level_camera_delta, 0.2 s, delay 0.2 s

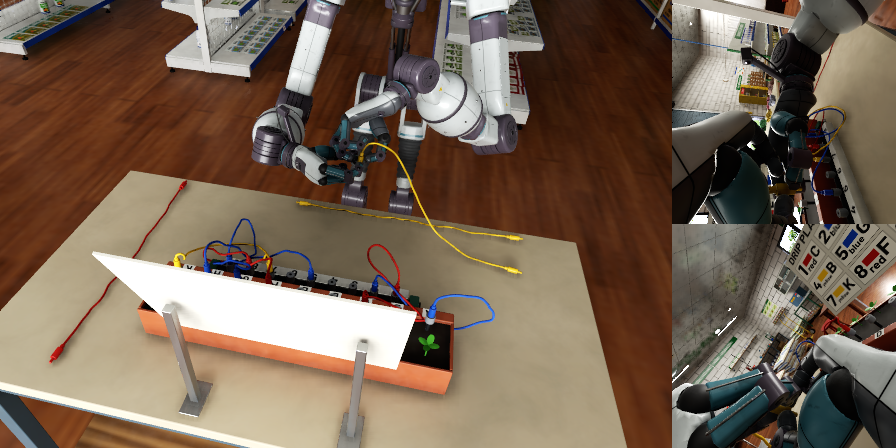R 88 629 919, 100 0 6, 6 0 -100, 0, tips 24 45 132, 27 70 135, 9 56 78. L 77 616 911, -6 66 -75, 99 13 4, 13, tips 24 -35 133, 26 -82 135, 9 -54 92. Base. Camera 861, 3 66 75, 100 -4 0

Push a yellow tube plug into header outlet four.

R500500500t502512495i502487493m500500500 L500501500500500500496t500496500i500504500m500500500 B500500500
